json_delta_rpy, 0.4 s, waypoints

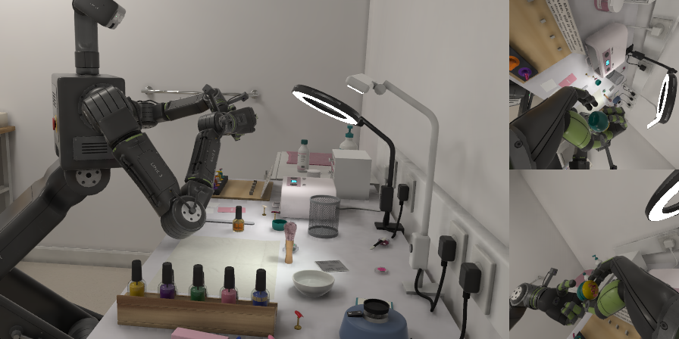R 472 -15 270, 27 93 -24, 94 -20 27, 32, tips 15 19 124, 24 67 126, 6 65 125, -10 43 55, -22 41 51. L 475 13 264, -20 -95 25, -21 29 94, 57, tips 15 -11 124, 24 -83 125, 7 -83 125, -10 -40 66, -21 -39 60. Base. Camera -149 -1512 455, 40 89 -21, 91 -41 3

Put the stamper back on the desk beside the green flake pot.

{"right": {"position": {"x": 0.9, "y": -12.5, "z": -6.1}, "rotation": {"roll": -1.9, "pitch": 1.7, "yaw": 0.0}, "grip": 0.19, "thumb": {"thumb_x": 1.3, "thumb_y": 14.5, "thumb_z": -2.8}, "index": {"index_x": -1.3, "index_y": -9.2, "index_z": -2.3}, "middle": {"middle_x": 0.1, "middle_y": -6.5, "middle_z": -2.4}, "ring": {"ring_x": -0.3, "ring_y": -0.5, "ring_z": 0.1}, "little": {"little_x": 0.4, "little_y": 0.0, "little_z": 0.0}}, "left": {"position": {"x": 15.4, "y": 56.8, "z": -13.2}, "thumb": {"thumb_x": 0.1, "thumb_y": 0.5, "thumb_z": 0.0}, "index": {"index_x": 0.0, "index_y": 0.2, "index_z": 0.0}, "middle": {"middle_x": 0.1, "middle_y": -0.8, "middle_z": -0.1}, "ring": {"ring_x": 0.0, "ring_y": 0.7, "ring_z": -0.5}, "little": {"little_x": 0.2, "little_y": 0.0, "little_z": 0.2}}, "base": {"forward": 0.1, "left": 0.1, "turn_left": 0.0}}
